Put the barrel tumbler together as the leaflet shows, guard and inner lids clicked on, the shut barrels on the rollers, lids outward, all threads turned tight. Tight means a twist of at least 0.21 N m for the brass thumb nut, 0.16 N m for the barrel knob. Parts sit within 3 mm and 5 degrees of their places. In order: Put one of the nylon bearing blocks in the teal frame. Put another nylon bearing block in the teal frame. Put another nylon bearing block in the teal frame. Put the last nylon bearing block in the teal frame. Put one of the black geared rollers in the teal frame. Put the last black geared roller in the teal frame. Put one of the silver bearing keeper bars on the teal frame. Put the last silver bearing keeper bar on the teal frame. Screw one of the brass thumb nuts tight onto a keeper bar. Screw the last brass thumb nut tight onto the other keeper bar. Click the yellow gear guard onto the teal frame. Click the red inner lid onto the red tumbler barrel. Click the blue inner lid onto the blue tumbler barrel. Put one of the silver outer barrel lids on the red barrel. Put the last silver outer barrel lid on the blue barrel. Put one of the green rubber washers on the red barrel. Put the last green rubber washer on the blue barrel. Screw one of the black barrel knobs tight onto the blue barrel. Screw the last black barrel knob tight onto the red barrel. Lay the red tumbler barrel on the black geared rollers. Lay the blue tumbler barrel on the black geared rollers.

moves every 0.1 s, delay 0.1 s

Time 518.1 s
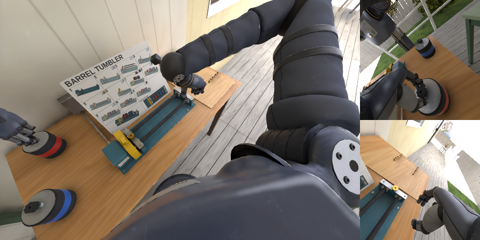C559 R513599344500600500567500574042t515518624i523575625m506575625r490540566l478539560e570527340 L352613299500600500420500561021t516476624i524440626m507440625r490457556l478458550e375554253

hold
hold
L502502503500508500500
L502502503500515500500e503495505
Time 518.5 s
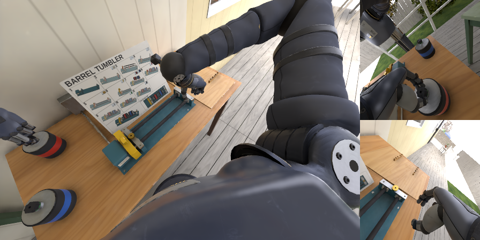C559 R513599344500600500567500574042t515518624i523575625m506575625r490540566l478539560e570527340 L352613299499600500421500561021t516476624i524440626m507440625r490457556l478458550e376554253

L502502503500517499500
L502502503500518499500
L502503503500518500500
L502503503501517500500
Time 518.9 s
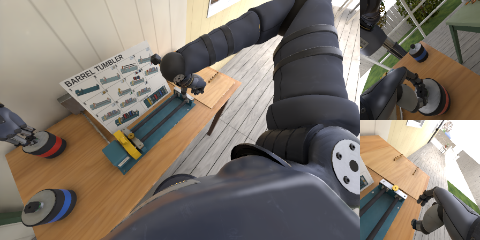C559 R513599344500600500567500574042t515518624i523575625m506575625r490540566l478539560e570527340 L352613299500600499437500577021t516476624i524440626m507440625r490457556l478458550e376552255

L502502503501511499500
Le501497502
hold
R500500501
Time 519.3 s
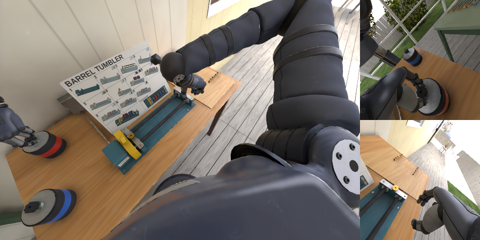C559 R513599344500600500567500574042t515518624i523575625m506575625r490540566l478539560e570527340 L352613299500600500449500586021t516476624i524440626m507440625r490457556l478458550e376551255

Lt499477493i498514495m499508497
Lt500492498i499505498m500503499
L503503503500500500500t500501500i500499500m500499500
Lt500502500i499498500m500498500
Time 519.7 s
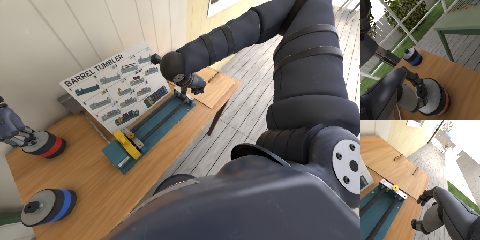C559 R513598344500600500567500574042t515518624i523575625m506575625r490540566l478539560e570527340 L352613299500600500449500586022t516476624i525439626m506440625r490457556l478458550e376551255

L502502503500496500500t499503500i499497500m500497500
L501501502500478500500t499504500i499497500m500496500
L500500501501458500500t499508500i500487499m500488500r500502504l500502504
L500500500501448500500t499503500i500486498l500501503e490505482
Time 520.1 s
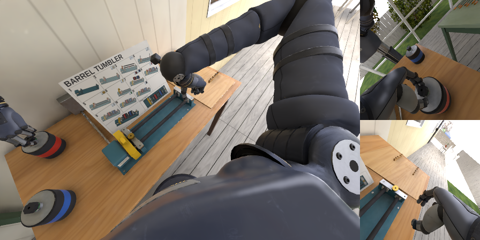C559 R513599344500600500567500574042t515518624i523575625m506575625r490540566l478539560e570527340 L352614299500600500437500578029t516480624i524435626m507436625r490457556l478458550e376552255

L500500499500446500500t499500500i500492499r500502507l501502505
L500499499500446500500i500499500r500500504l500501502
L500499499501447500500t500498500i500502500r500500502l500500502e482498447
L500499500501447500500i500502500r500500502l500500502
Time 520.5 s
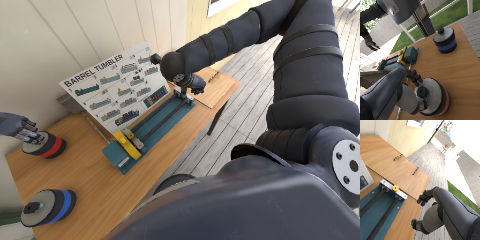C559 R513599344500600500567500574042t515518624i523575625m506575625r490540566l478539560e570527340 L353614299499600499400499510043t515483624i524423625m506426625r490459562l478460555e371554243

L500499500501446500500
L500499500502446500500r500500502
L500500499502447500500r500500502l500500502
L501499500501452500500
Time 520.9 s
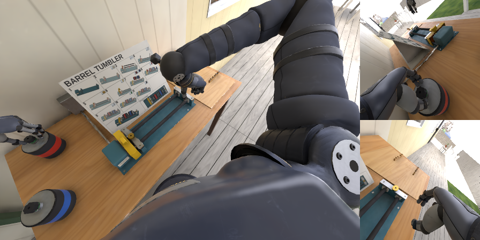C559 R513598344500600500567500574042t515518624i523575625m506575625r490540566l478539560e570527340 L352614300499600499424499435041t515481624i524425625m506426625r490459564l478460557e366553218

L501499500501456500500r500501501
L501500500501466500500l501501501
L501500500501483500500
hold
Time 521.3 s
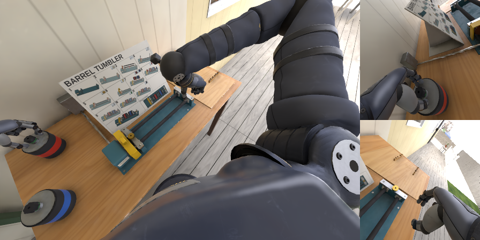C559 R513598344500600500567500574042t515518624i523575625m506575625r490540566l478539560e570527340 L352614300500600499479499402041t515481624i524425625m506426625r490460566l478460559e367551203

hold
L499498501t500497500i500503500m500503500
L498495501t500495500i500504500m500504500
L498494501t500495500i500504500m500504500
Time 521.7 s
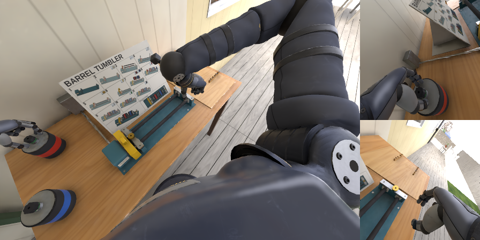C559 R513598344500600500567500574042t515518624i523575625m506575625r490540566l478539560e570527340 L352613300500600500483500401040t515481624i524426625m506426625r490460566l479461560e367551202

L498495500500501500500t500495500i500504500m500504500
L498497500t500501500i500504500m500504500
Lt500501500i500504500m500504500
L500500501i500504500m500504500
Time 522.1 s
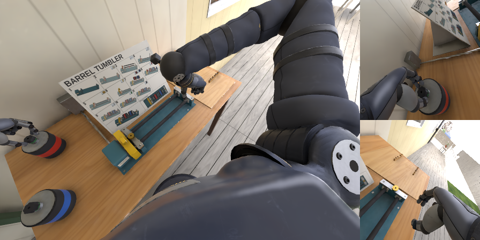C559 R513598344500600500567500574042t515518624i523575625m506575625r490540566l478539560e570527340 L351612300500600500482500402030t515477625i524431625m506432625r490460566l479461560e367551202

L500501500500501500500i500504500m500504500
R500500500 L500504500i500504500m500504500
L500506500i500504500m500504500
L500505500i500505500m500504500
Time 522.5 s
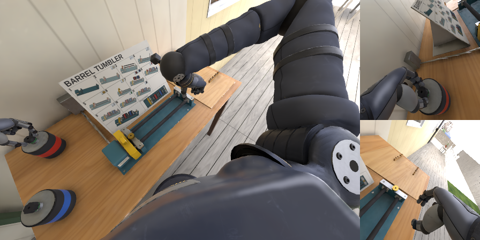C559 R513598344500600500567500574042t515518624i523575625m506575625r490540566l478539560e570527340 L351612300500600500481500402027t515478625i524436625m506437625r490460566l479461560e367551203

Li500501500m500502500
Lt501487497i499504498m500503498r500500499l500500499
Lt502475493i498508496m499508496r500500497l500500497e499493499
Lt503468489i498513495m499512494l501500497
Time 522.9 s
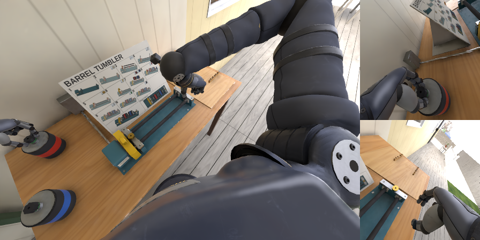C559 R513598344500600500567500574042t515518624i523575625m506575625r490540566l478539560e570527340 L351613300500600500481500402024t515478624i524439625m506439625r490460566l479461559e367551203

Lt503470490r500500497
L500500500500501500500i498514495m500513494r500500497l501499497
L500500500500507500500
L501500500500515500500r500500497l500500498
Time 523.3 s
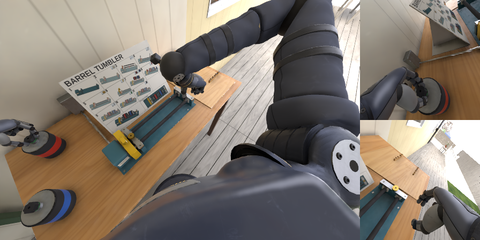C559 R513598344500600500567500574042t515518624i523575625m506575625r490540566l478539560e570527340 L351613300500600500481500402021t516475624i524439625m506439624r490460562l479461556e367551203

L501500500500518500500r500500497l500500498
L501500501500517500500
L501500501500511500500
Lt502471490r499499498l500499499e499496503
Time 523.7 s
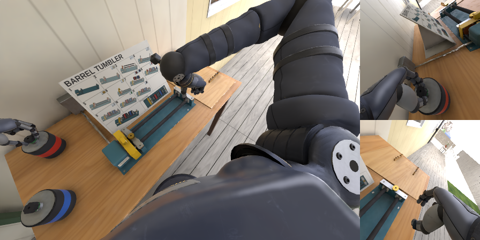C559 R513598344500600500567500574042t515518624i523575625m506575625r490540566l478539560e570527340 L351614300500600500458500409021t516475624i524439625m507439624r491460559l479460553e367552207

hold
L500500500
R501500500 L500500501r500498499l500499499
L500501501
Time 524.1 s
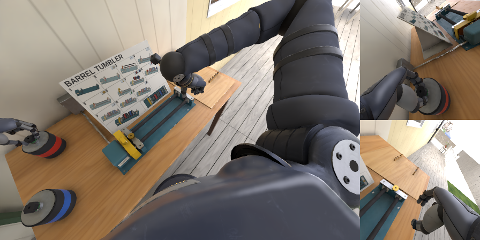C559 R513599344500600500567500574042t515518624i523575625m506575625r490540566l478539560e570527340 L351614300500600500455500411021t516475624i524439625m507440624r490460557l479459552e367551208

L500501500500502500500
L500502500500515500500
L501502501500529500500
R499500501 L500502500500534500500
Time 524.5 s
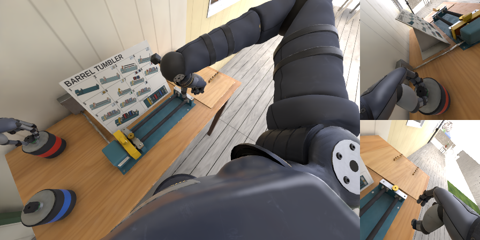C559 R513598344500600500567500574042t515518624i523575625m506575625r490540566l478539560e570527340 L351614300500600500447500415021t516475624i524439625m507440624r490458556l478459551e366551211

L500502500500533500500
L500501500500521500500
L500501500499508500500e501497510
R500500499 Lt497471490i497515495m499510495r500499499
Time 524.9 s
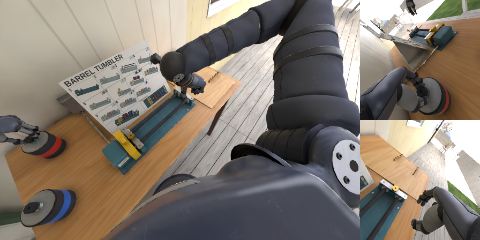C559 R513599344500600500567500574042t515518624i523575625m506575625r490540566l478539560e570527340 L351614300500600501416500445021t519475624i524438625m507441624r490458556l478459551e367553222

hold
L500502499500501500500
L500502499500505500500
L499501499500509500500
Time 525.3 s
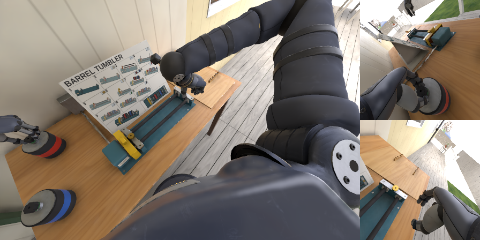C559 R513599344500600500567500574042t515518624i523575625m506575625r490540566l478539560e570527340 L351614300500600500415500447021t519475624i524438625m506441624r490457556l478459551e367552223

L499502500500512500500t496471490
L500502500500511500500
L500501500500507500500
hold
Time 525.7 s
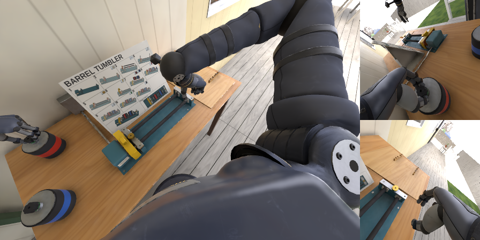C559 R513599344500600500567500574042t515518624i523575625m506575625r490540566l478539560e570527340 L351614300500600500409500459021t519475624i524438625m506441624r490457556l478459551e367553228

Lt494472490
hold
L499502500500502500500
L499502500500505500500
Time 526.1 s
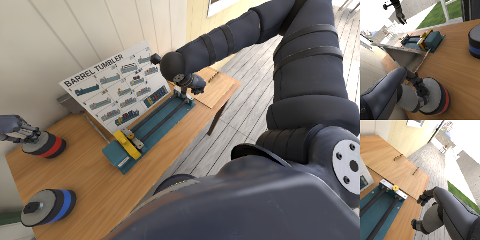C559 R513599344500600500567500574042t515518624i523575625m506575625r490540566l478539560e570527340 L351614300500600500408500461021t519475624i524438625m506441624r490457556l478459551e367553229

L499502500500509500500
L499502500499511501500t493472490m500510496
L499502500499510501500
L499502499500507500500
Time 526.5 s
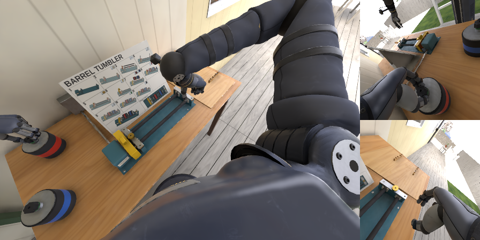C559 R513599344500600500567500574042t515518624i523575625m506575625r490540566l478539560e570527340 L351614300500600500404500471021t519475624i524438625m506441624r490457556l478459551e368553232

Lt492472490
hold
hold
L499503500
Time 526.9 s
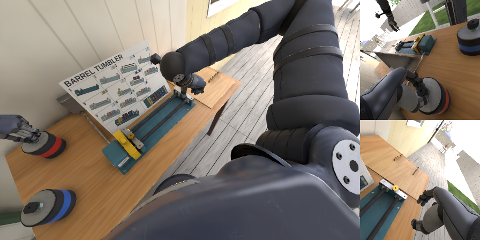C559 R513599344500600500567500574042t515518624i523575625m506575625r490540566l478539560e570527340 L351614300500600500403500476021t518475624i524438625m506440624r490457556l478459551e368554234

L499504500t491472490
L499504499500507500500
L499504499500512500500t498474491
L499504499499514501500
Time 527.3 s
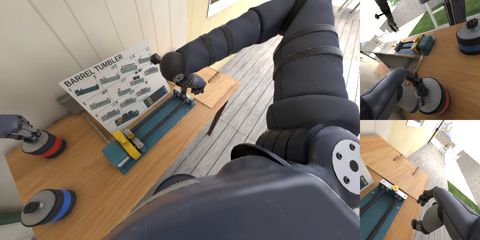C559 R513599344500600500567500574042t515518624i523575625m506575625r490540566l478539560e570527340 L351614300501600501402501480019t511474623i524438625m506441624r490457556l478459551e369554235

L499504499499514501500
L498503498499509501500t505477493i497517494m499507497
Lt508478493i497517493
L497503497t513477492i497517494m499509496
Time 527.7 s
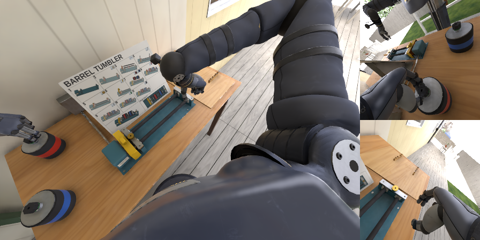C559 R513599344500600500567500574042t515518624i523575625m506575625r490540566l478539560e570527340 L352614300500600500400500497008t504466621i524439625m506446623r490457556l478459551e370554241

hold
Lt512478493i497516495
Lt511487497i498509497m500499500r500501502l500501501
Lt509503502i500496500m501486503r500502506l501501503
Lt507515503i500488500m501483503r500503507l501502507
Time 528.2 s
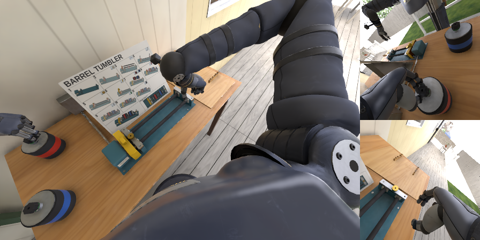C559 R513599344500600500567500574042t515518624i523575625m506575625r490540566l478539560e570527340 L352614300500600500400500498007t505465622i524439625m505448622r490457556l478459551e370554241

Lt507517503i500487500m501479503r500501507l500501504
Lt510516502i500489500m500487501
Lt505507500i500496500r500500502l500500502
L501499501t502501500m500499500r500500502
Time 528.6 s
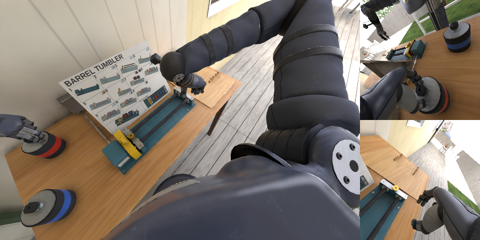C559 R513598344500600500567500574042t515518624i523575625m506575625r490540566l478539560e570527340 L351615300500600500400500498041t513482625i524425625m506426625r490460564l478460556e371555241

Lt499498500
R501500500 Lt499498500l500500501
Ll500500501
hold
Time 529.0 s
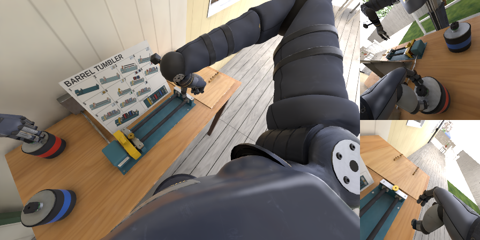C559 R513599344500600500567500574042t515518624i523575625m506575625r490540566l478539560e570527340 L351615300500600500400500497043t515482625i524424625m506425625r490460566l478461559e370554241

R500500500 L500499500
L500499500
L500497500
R499500500 L500486499
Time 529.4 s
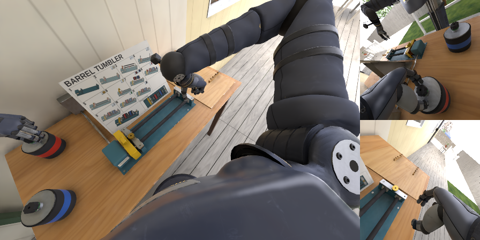C559 R513598344500600500567500574042t515518624i523575625m506575625r490540566l478539560e570527340 L351615300500600500400500498042t515482625i524424625m506425625r490460566l478461559e370554241

L500476499
L500482499
L500493500e500493500
hold
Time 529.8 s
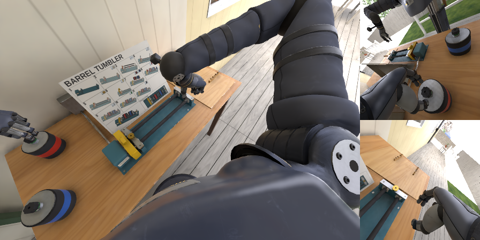C559 R513598344500600500567500574042t515518624i523575625m506575625r490540566l478539560e570527340 L351607300499600500400499498042t515482625i524424625m506425625r490460566l478461559e370552240

hold
hold
R500496500e500496500 L500497499e500497500
R501490500e500490500 L500490499e500490500
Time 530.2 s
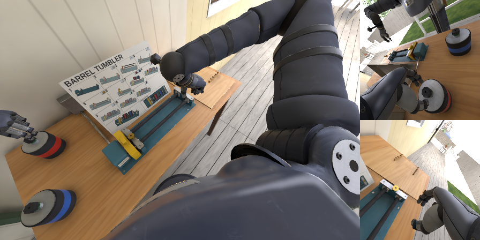C559 R513599344500600500567500574042t515518624i523575625m506575625r490540566l478539560e570527340 L351607300500600500400500497042t515482625i524424625m506425625r490460566l478461559e370551240

R501484500e500484500 L500484500e500484500
R500479499e500480500 L501479500e500479500
R500474499e501477499 L501474500e500477499
R500475500e501477499 L500474500e500478499
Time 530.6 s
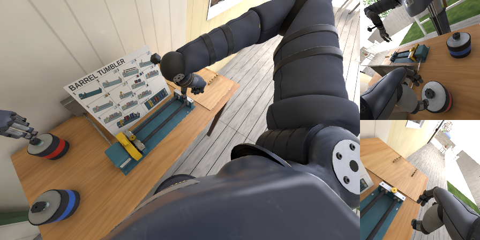C559 R513598344500600500567500574042t515518624i523575625m506575625r490540566l478539560e570527340 L351607300500600500400500498042t515482625i524424625m506425625r490460566l478461559e370550240

R500478500e500479500 L500478500e500479500
R500479500e500479500 L500479500e500479500
R500479500e500479500 L500479500e500479500
R500480500e500479500 L500479500e500479500
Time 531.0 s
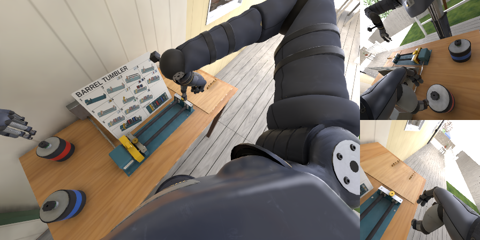C559 R513597344500600500567500574042t515518624i523575625m506575625r490540566l478539560e570526340 L351606300500600500400500497042t515482625i524424625m506425625r490460566l478461559e370550240

R501480500e500480500 L500480499e500480500
R501479500e500480500 L500479500e500480500
R500479499e500479500 L500479500e500479500
R500481499e499480500 L501481500e500480500
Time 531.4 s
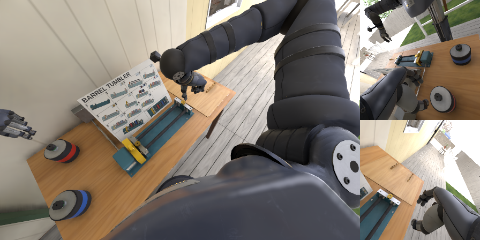C559 R513597344500600500567500574042t515518624i523575625m506575625r490540566l478539560e571526340 L351606300500600500400500497042t515482625i524424625m506425625r490460566l478461559e370550240

R500481500e500481500 L501481500e500481500
R500482500e500482500 L500482500e500481500
R500486500e499484501 L500485500e500483500
R500492500e498488501 L500491500e500488501
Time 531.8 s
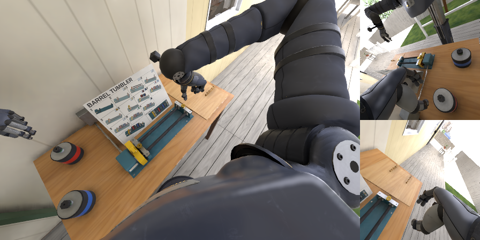C559 R513597344500600500567500574042t515518624i523575625m506575625r490540566l478539560e570526340 L351606300500600500400500497042t515482625i524424625m506425625r490460566l478461559e370550240

hold
hold
L500500500
hold
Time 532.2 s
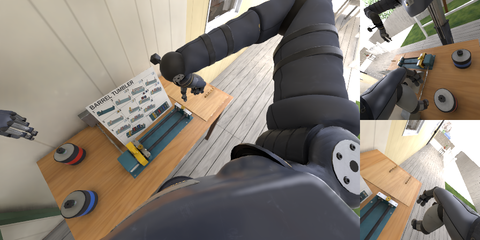C559 R513599344500600499567500574042t515518624i523575625m506575625r490540566l478539560e570526340 L351607300500600500400500497042t515482625i524424625m506425625r490460566l478461559e370550240

hold
Lt500501500i500497500m500499500
Lt500514501i500483499m500490500r500501504l501500501
Lt500533496i499464492m500471496r498491529l501502514
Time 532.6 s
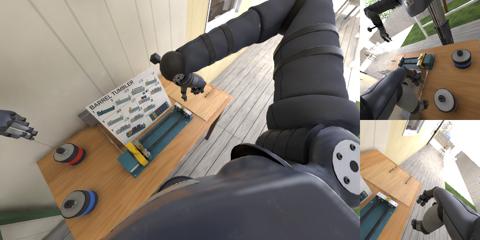C559 R513598344500600500567500574042t515518624i523575625m506575625r490540566l478539560e570526340 L351607300500600500400500497044t515483625i524422625m506424625r490460566l478461559e370550240

Lt500546487i498455485m499461491r496457547l497480540
Lt499538483i497468486m498459485r496422535l492438539
Lt499523485i498481488m498475488r498427511l489416508
Lt500509491i499492494m499487492r502457494l491437484
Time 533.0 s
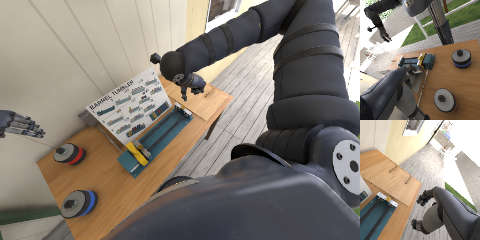C559 R513598344500600500567500574042t515518624i523575625m506575625r490540566l478539560e570526340 L351607300500600500400500497096t515531612i521376611m505379614r486403616l473421606e370550240

Lm499494496r502485494l498472480
Lr501489494
L505504495497494499500t500493506i500508507m500509507r500504505l504507508
L514511485492484499500t500488510i500512510m500512510r500509508
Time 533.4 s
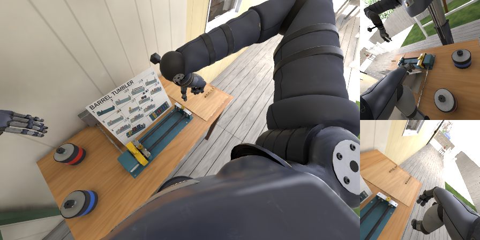C559 R513598344500600500567500574042t515518624i523575625m506575625r490540566l478539560e570526340 L352607299500600499400500496096t515536606i521371607m504370609r488372607l469376585e370550240

L516516480488476498500t500489509i500513510m500512510r500511509l502511510
L511519482486472496500t500491506i500509506m500505504r500504503l501505505
L504520487486471493500i500506504m500506504r500505503l500503502
L500521490486471492500t500496502i500504502m500504502e499507493
